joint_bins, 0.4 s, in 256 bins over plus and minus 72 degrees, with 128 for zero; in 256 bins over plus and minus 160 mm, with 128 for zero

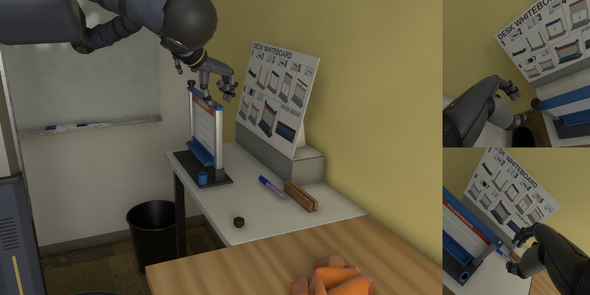R joints 61 51 -95 128 12 -69 83, 463 -133 277, 15 4 -99, 97 17 16, 38, tips 15 20 124, 24 73 125, 6 73 126, -10 40 66, -21 39 60. L joints 22 39 -37 125 14 -90 57, 487 197 302, 6 -3 -100, -98 -17 -5, 37, tips 15 -21 125, 23 -73 126, 6 -72 126, -10 -40 66, -22 -39 60. Torso joints 925. Camera 19 -1165 571, 37 85 -36, 92 -40 0

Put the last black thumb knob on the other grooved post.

116 153 124 121 107 163 130 100 128 128 128 128 128 128 128 128 128 128 128 128 128 128 128 137 112 120 120 117 105 142 97 128 128 128 128 128 128 128 128 128 128 128 128 128 128 128 128
